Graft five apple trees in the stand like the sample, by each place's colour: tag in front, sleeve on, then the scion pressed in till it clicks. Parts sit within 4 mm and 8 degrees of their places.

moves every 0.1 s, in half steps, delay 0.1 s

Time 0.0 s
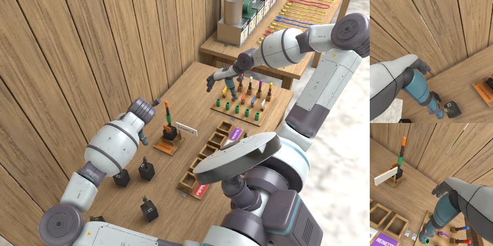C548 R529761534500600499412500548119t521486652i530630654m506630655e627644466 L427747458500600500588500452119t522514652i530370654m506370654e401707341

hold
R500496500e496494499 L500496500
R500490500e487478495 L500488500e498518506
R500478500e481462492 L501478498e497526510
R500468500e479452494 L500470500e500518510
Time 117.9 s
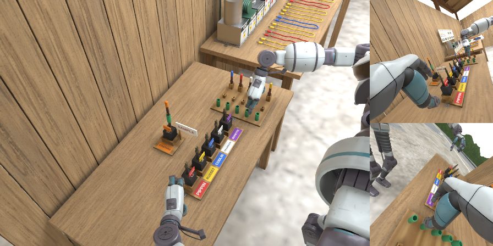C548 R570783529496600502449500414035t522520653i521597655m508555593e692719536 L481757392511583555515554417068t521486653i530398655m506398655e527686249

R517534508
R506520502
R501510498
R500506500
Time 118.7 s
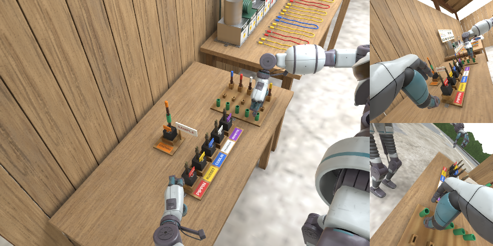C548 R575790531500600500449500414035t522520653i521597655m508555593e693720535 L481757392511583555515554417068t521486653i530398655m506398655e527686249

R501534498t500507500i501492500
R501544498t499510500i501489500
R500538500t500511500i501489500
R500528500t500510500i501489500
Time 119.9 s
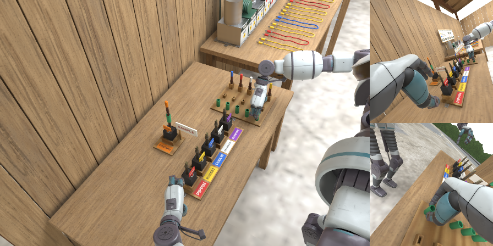C548 R575800531500600500450500414007t521537653i524574655m509554590e691724533 L481757392511583555515554417068t521486653i530398655m506398655e527686249

R500462500m500500496e505478509
R500456500m500500496
R500448500m500500496
R495444496
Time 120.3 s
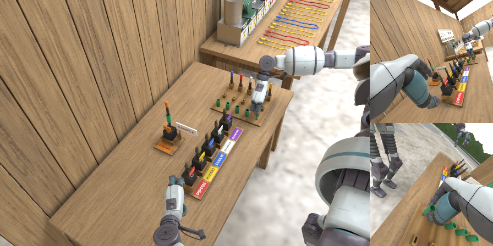C548 R575790531500600500450500414006t522537653i524574655m509554585e693719535 L481757392511583555515554417068t521486653i530398655m506398655e527686249

R476432476499500502500m500500496
R453424453
R437420435500498500500m500500496
R427422428
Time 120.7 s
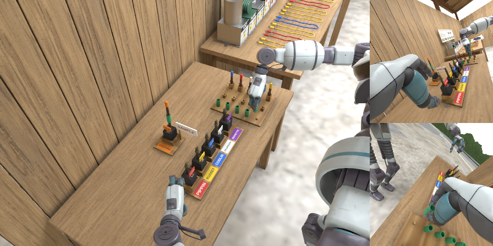C548 R567774522500600500450500413007t522537653i524574655m509554581e687719537 L482757392511583555515554417068t521486653i530398655m506398655e527686249

R424424422498498499500e423518508
R424426422m500501499e414516506
R420432420499498502500e406518503
R419442416
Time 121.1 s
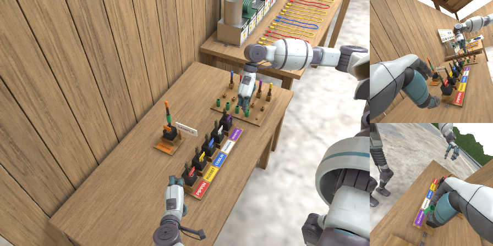C548 R553760508500600500451500413007t522537653i524574655m509555579e674722538 L481757392511583555515554417068t521486653i530398655m506398655e527686249

R414456412500498500500
R411472410500498500500
R408488407
R409498406
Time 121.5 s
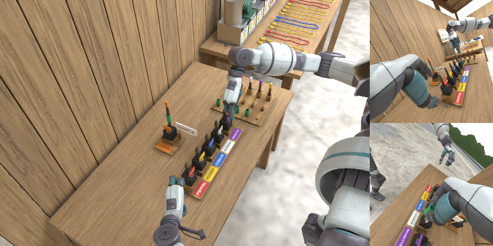C548 R532752487501600500452500412007t522537653i524574655m509555578e645729535 L481757392511583555515553417068t521486653i530398655m506398655e527686249

R409500406499498502500
R409500406
R409500406500498503500
R409500406
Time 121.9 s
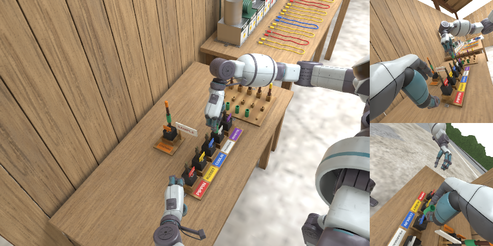C548 R512752467501600500454500411007t522537653i524574655m509555578e620733526 L481757392511583555515553417068t521486653i530398655m506398655e527686249

R407500404e395500449
R409502406
R412504411500498503500
R420508417
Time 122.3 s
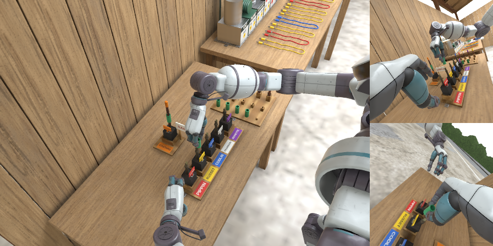C548 R495752449501600500454500411007t522537653i524574655m509555578e603733518 L481757392511583555515553417068t521486653i530398655m506398655e527686249

R440516438
R461524462
R484522485
R496514499
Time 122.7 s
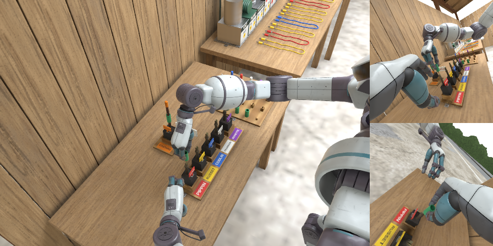C548 R483755437500600500455500411007t522537653i524574655m509555578e589733506 L481757392511583555515554417068t521486653i530398655m506398655e527686249

R500508503
R500506500
R500504500
hold
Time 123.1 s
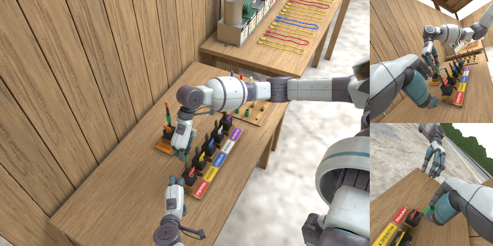C548 R483757437499600500455500411007t522537653i524574655m509555578e590734506 L481757392511583555515554417068t521486653i530398655m506398655e527686249

hold
hold
hold
R501506498497498500500
R504514498496498502500
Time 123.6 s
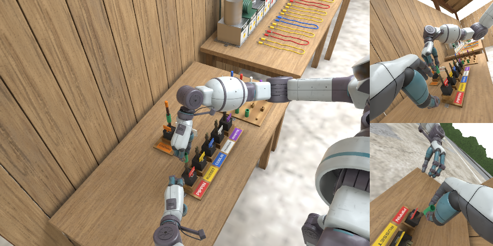C548 R483757437499600500455500411007t522537653i524574655m509555578e590734506 L481757392511583555515554417068t521486653i530398655m506398655e527686249

R504524498496498502500
R503528500
R500530500
R500528500
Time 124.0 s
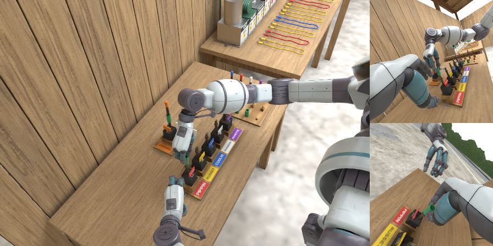C548 R484761436498600498456497410007t522537653i524574655m509555578e592737506 L481757392511583555515554417068t521486653i530398655m506398655e527686249

R500522500
R500514500
hold
R500502500
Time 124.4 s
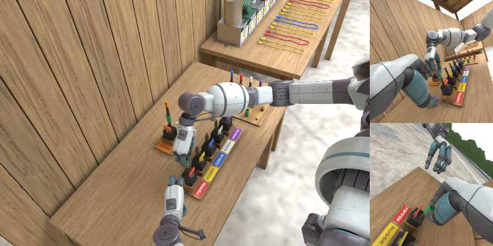C548 R483766437498600498456497410007t522537653i524574655m509555578e593739505 L481757392511583555515554417068t521486653i530398655m506398655e527686249

hold
hold
R500498500t502508498i501492497
Rt500503499i500497499
Rt500499500i500501500
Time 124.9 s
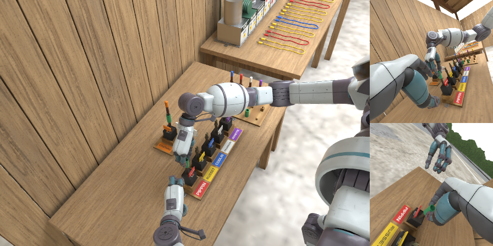C548 R483766437498600498456497410007t522537653i524574655m509555578e593739505 L481757392511583555515554417068t521486653i530398655m506398655e527686249

hold
Rt500499500i500501500
Rt500499500
Rt500497500i500503500
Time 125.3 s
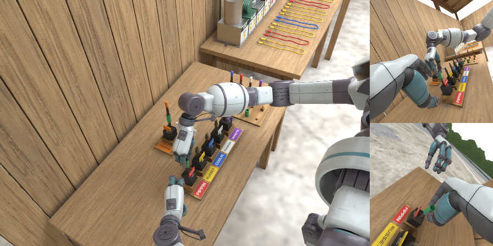C548 R483766437498600498456497410010t522536653i524576655m509555578e593739505 L481757392511583555515554417068t521486653i530398655m506398655e527686249

Rt500493500i499509500m500499503
R500498500t499490501i498512500m500500505
R500494500t500488501i498513500m500500507
R500484500t500488500i498512499m500500508
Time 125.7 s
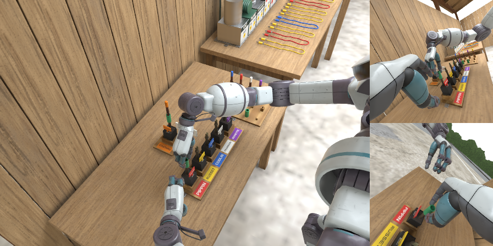C548 R483765437498600498456497410022t521528653i523586655m509555582e593739505 L481757392511583555515554417068t521486653i530398655m506398655e527686249

R502470501i499508500m500500508
R512454514t500496500m500500507
R525448533t499500500i500502500m500500504
R547472563500502500500t500501500
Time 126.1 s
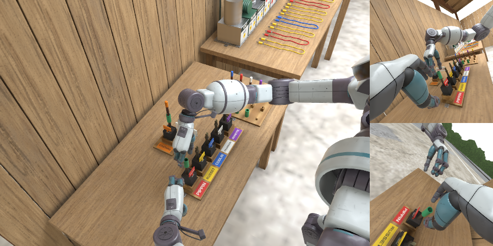C548 R485758439498600498456497410037t521518653i521596655m509555591e594735509 L481757392511583555515554417068t521486653i530398655m506398655e527686249

R569504590501502498500m500500501e578498559
R580520606e597502564
R581516607500502497500e600500558
R581518604500502497500e600498553
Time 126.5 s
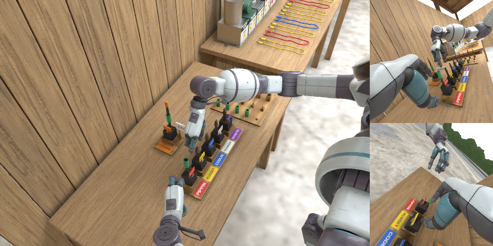C548 R500758457498600499455498411036t521519653i521596655m509555593e613736521 L481757392511582555515554417068t521486653i530398655m506398655e527686249

R579516603501502498500
R578516604501502498500
R580516606
R583518605500502497500
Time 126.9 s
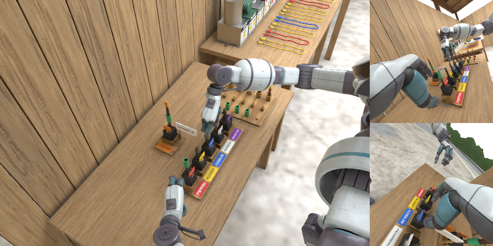C548 R515761477498600499453498412036t521519653i521596655m509555593e629735528 L481757392511582555515554417068t521486653i530398655m506398655e527686249

R581518604
R578522604501502498500
R577528603501502498500
R576536600502502497500e586474517
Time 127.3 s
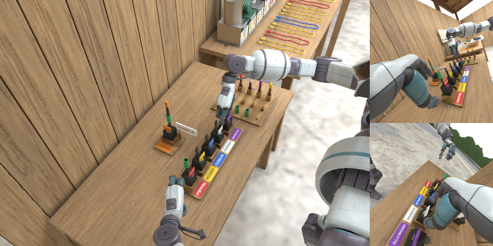C548 R532765499499600499452498412036t521519653i521596655m509555593e651731534 L481757392511582555515554417068t521486653i530398655m506398655e527686249

R576542598502502497500e581472513
R576548598501502498500e577476509
R574552596501502498500
R569554590501504498500
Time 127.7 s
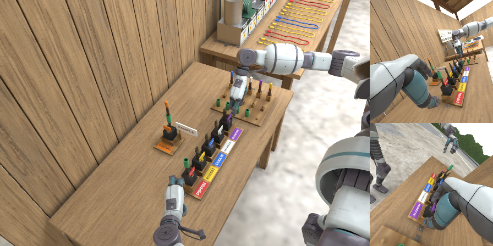C548 R551775523499600500450499413036t521519653i521596655m509555593e672725537 L481757392511583555515554417068t521486653i530398655m506398655e527686249

R561554578
R544552557
R526544535
R512530514
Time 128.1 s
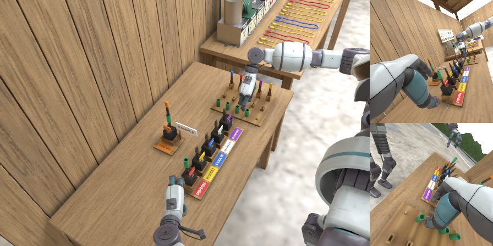C548 R562786538500600499449499414036t521519653i521596655m509555593e679725536 L482757392511583555515554417068t521486653i530398655m506398655e527686249

R503516502
R500508500
R500506500
hold
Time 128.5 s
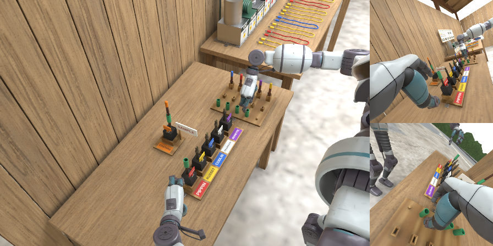C548 R563790539500600500449500414036t521519653i521596655m509555593e679725536 L481757392511583555515554417068t521486653i530398655m506398655e527686249

hold
hold
R500516497t500502500i500498500
R499532494t500505500i500495500
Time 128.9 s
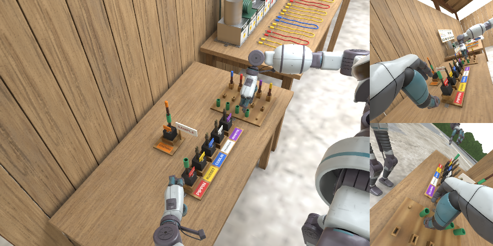C548 R563791539500600500449500414035t521520653i521596655m509555593e679726536 L481757392511583555515554417068t521486653i530398655m506398655e527686249

R501542496t500508500i501492500
R500538500t500511500i501490500
R499530502t500510500i501489500
R500518500t500510500i501489500
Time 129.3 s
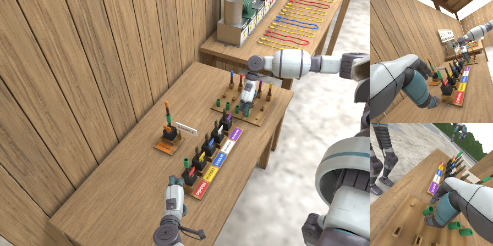C548 R563798538500600500449500414022t521528653i522587655m509555593e679729534 L481757392511583555515554417068t521486653i530398655m506398655e527686249

Rt500509500i501489500
Rt500510500i501493500
R500500500t500508500i501496500
Rt500500499
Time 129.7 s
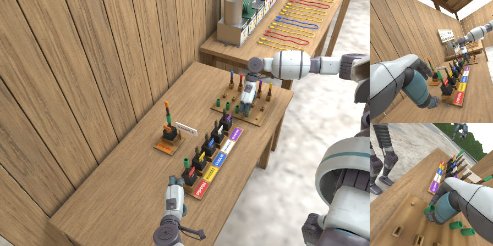C548 R563800538500600500449500414007t521538654i524578655m509555593e678729534 L481757392511583555515554417068t521486653i530398655m506398655e527686249

R500500500t501503498i501493498m500500498
R498490499t501507497i502489497m500499496
R498476499t501510497i501489496
R500464500t501511497i501489497m500500496e503480510
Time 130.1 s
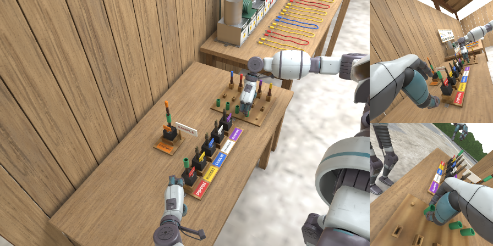C548 R563798538500600500449500414006t522538653i524575655m509554590e679729534 L481757392511583555515554417068t521486653i530398655m506398655e527686249

R500458500m500500496
R499452502m500500496
R497450498m500500496
R485436483
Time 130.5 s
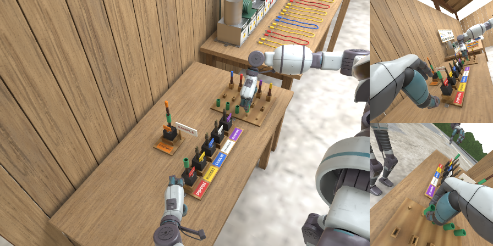C548 R563789538500600500449500414006t522538653i524575655m509554586e679725536 L481757392511583555515554417068t521486653i530398655m506398655e527687249

R472424465m500500496
R455416447500498500500
R445416434m500500496
R439418429498498499500e444498510
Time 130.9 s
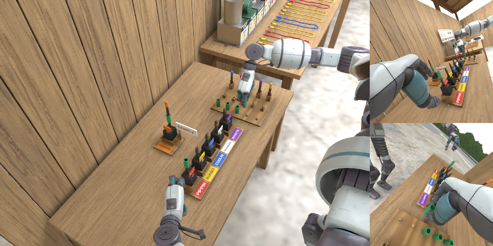C548 R556773530500600501450500414006t522538653i524575655m509554581e676723538 L482757392511583555515554417068t521486653i530398655m506398655e527686249

R437420428497498500500e435498508
R435426424m500501499e429502503
R433434420499498502500
R429458412
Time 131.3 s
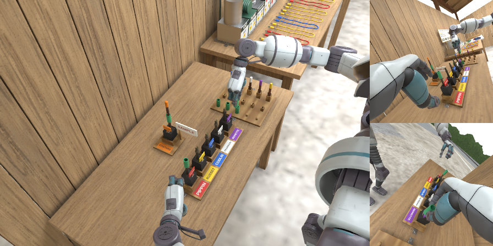C548 R542756514500600500451500413006t522538653i524575655m509555579e663723539 L481757392511583555515554417068t521486653i530398655m506398655e527686249

R423476407499498502500
R420492404
R420498404499498502500
R420500404
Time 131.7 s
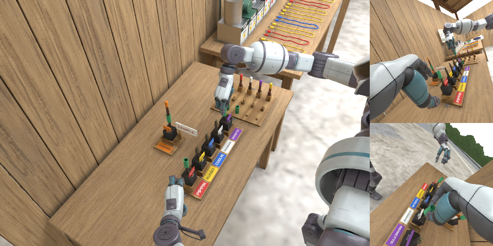C548 R526752494500600500452500412007t522538653i524575655m509555579e644727536 L481757392511583555515553417068t521486653i530398655m506398655e527686249

R420500404499498502500e406512467
R421498403
R423498404
R426504409499498502500
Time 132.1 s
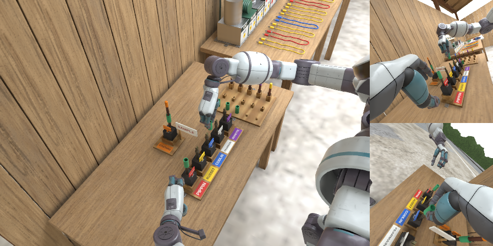C548 R508751473500600499453499412007t522538653i524575655m509555579e623730529 L481757392511583555515553417068t521486653i530398655m506398655e527686249

R432508419
R450516441
R470524461
R487520485500500503500
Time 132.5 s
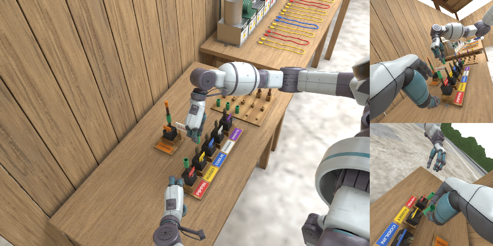C548 R496754458500600499454499411007t522538653i524575655m509555579e606732520 L481757392511583555515554417068t521486653i530398655m506398655e527686249

R497514498
R502508501
R503508500
hold
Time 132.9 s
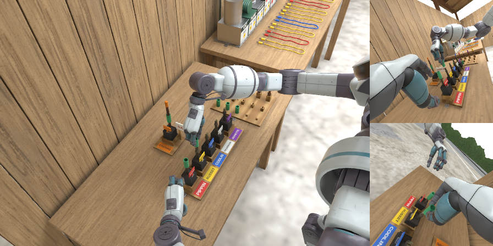C548 R495756457499600499454499411007t522538653i524575655m509555579e605733518 L482757392511583555515554417068t521486653i530398655m506398655e527686249

hold
hold
R502506501496500502500
R504514501495500503500
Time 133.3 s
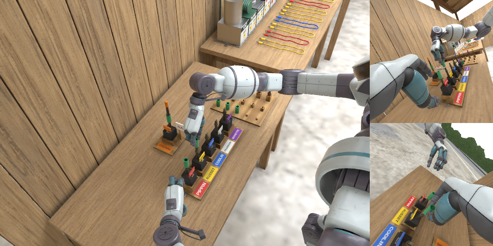C548 R495757457499600499454498411007t522538653i524575655m509555579e605734518 L481757392511583555515554417068t521486653i530398655m506398655e527686249

R504524501
R503528500499500502500
R500532500
R500530500
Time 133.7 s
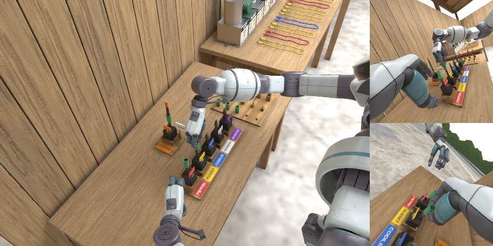C548 R495763456497600496454495411007t522538653i524575655m509555579e609738517 L481757392511583555515554417068t521486653i530398655m506398655e527686249

R500520500
R500514500
R500508500
hold
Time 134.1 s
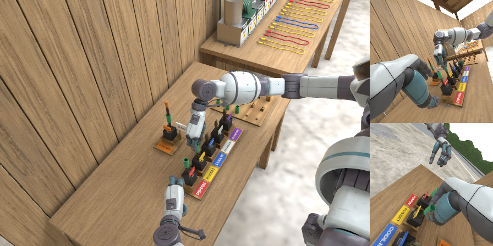C548 R495766456497600496454495411006t522538653i524575655m509555579e609739516 L481757392511583555515554417068t521486653i530398655m506398655e527686249

hold
R500500500t501505499i501494498
Rt501500500i500499500
Rt500499500i500501500
hold
Rt500499500i500501500
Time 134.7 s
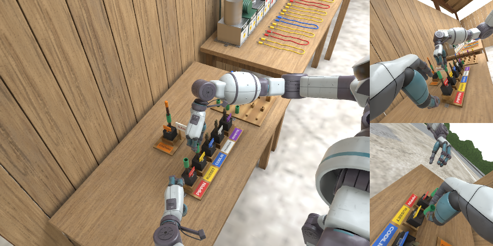C548 R495766456497600496454495411008t522537653i524576655m509555579e609739516 L481757392511583555515554417068t521486653i530398655m506398655e527687249

Rt500499500i500501500
Rt500495500i499505500m500500501
Rt500491500i499511499m500500502
R500498500t499488500i498513499m500499509
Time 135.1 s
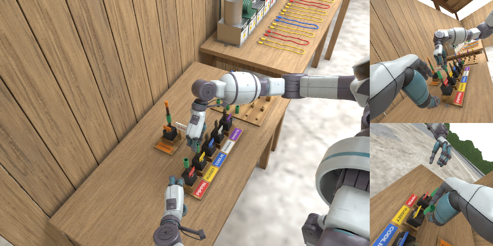C548 R495766456497600496454495411011t522535653i523578655m509555579e609739516 L481757392511583555515554417068t521486653i530398655m506398655e527686249

R500494500t500488500i499513500m500500507
R500484500t500490500i499510500m500500508
R503472502t500494500m500500507
R517454511t500498500
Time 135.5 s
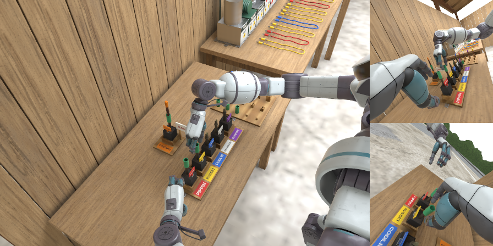C548 R495764456497600496454495411034t522521653i522595654m509555588e609738517 L481757392511583555515554417068t521486653i530398655m506398655e527686249

R537446524
R569466544e561484545
R599496562501502498500
R611512572
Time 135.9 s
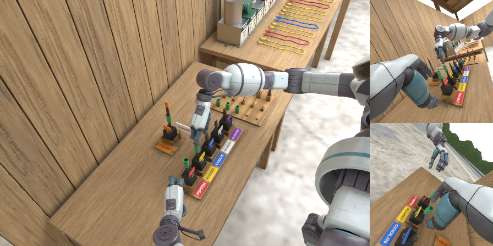C548 R503756461497600497454496411035t521520653i522596654m509554593e615735523 L481757392511582555515554417068t521486653i530398655m506398655e527686249

R609512578500502497500
R603514583
R594512591502502497500
R582506603
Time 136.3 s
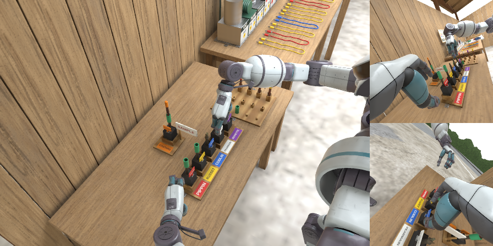C548 R529758480497600498453496412035t521520653i522596654m509554593e647732533 L481757392511583555515554417068t521486653i530398655m506398655e527686249

R573504611
R561510617500502497500
R553522618501502496500e564466515
R538540616e545474510
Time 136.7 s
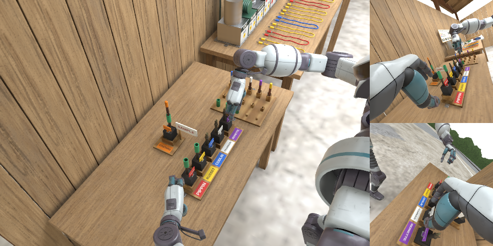C548 R542759500498600498451497413035t521520653i522596654m509554593e661727537 L481757392511582555515554417068t521486653i530398655m506398655e527686249

R524556615502502497500
R515568614
R509570611504502498500
R508574603504502498500
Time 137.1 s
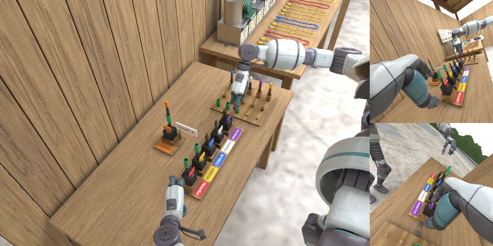C548 R549770525499600499450498413035t521520653i522596654m509554593e668724538 L481757392511583555515554417068t521486653i530398655m506398655e527686249

R508574590
R506562563503502500500
R503550538
R500532516
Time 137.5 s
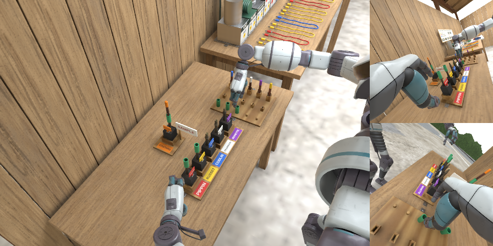C548 R550785544500600499449499414035t521520653i522596654m509554593e666727537 L481757392511583555515554417068t521486653i530398655m506398655e527686249

R498518503
R498508499
R500506500
hold
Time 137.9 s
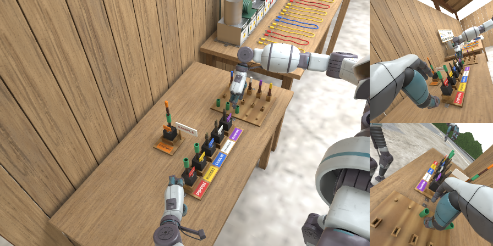C548 R550790546500600500449500414035t521520653i522596654m509554593e665729536 L481757392511583555515554417068t521486653i530398655m506398655e527686249

hold
hold
R500516497t500504500i500497500
R500534497t500507500i500494500
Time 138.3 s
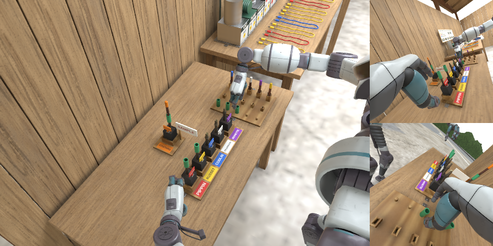C548 R550790546500600500449500414035t521520653i522596654m509554593e665729536 L481757392511583555515554417068t521486653i530398655m506398655e527686249

R500544497t500510500i501491500
R500540500t500511500i501489500e495508496
R500530500t500509500i501489500
R500516500t500509500i501490500
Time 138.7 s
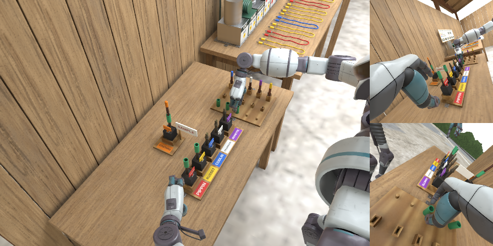C548 R550799546500600500449500414019t522531653i522586654m509554593e664731534 L481757392511583555515554417068t521486653i530398655m506398655e527686249

Rt500508500i501490500
R500502500t500509500i501494500
Rt500502500
hold
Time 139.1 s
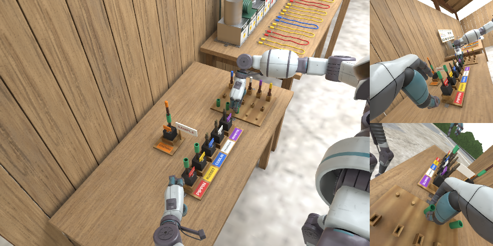C548 R550800546500600500449500414007t521539653i524578655m509554593e664732534 L481757392511583555515554417068t521486653i530398655m506398655e527686249

R498500499t501504498i501493498m500500496
R498490499t501509497i501490497
R500476500
R500462500t501511497i502490497m500500496
